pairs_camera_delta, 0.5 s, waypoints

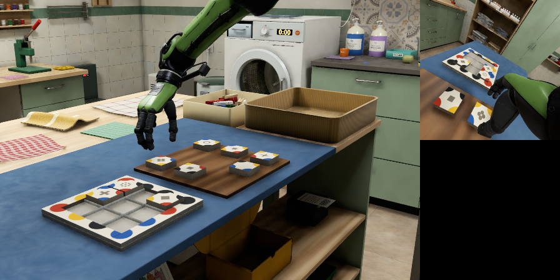R -119 1 1144, 6 97 24, -63 22 -74, 66, tips 15 6 124, 24 87 125, 6 88 125, -10 40 66. Base. Camera 411, 0 -96 -29

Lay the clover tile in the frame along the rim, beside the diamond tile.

position x=+0 y=+46 z=+15 rotation rx=+3.2 ry=-1.0 rz=+3.0 grip=+1 thumb thumb_x=+0 thumb_y=+0 thumb_z=+0 index index_x=+0 index_y=+1 index_z=+0 middle middle_x=+0 middle_y=+1 middle_z=+0 ring ring_x=+0 ring_y=+0 ring_z=+0 | base forward=+0 left=+0 turn_left=+0.0
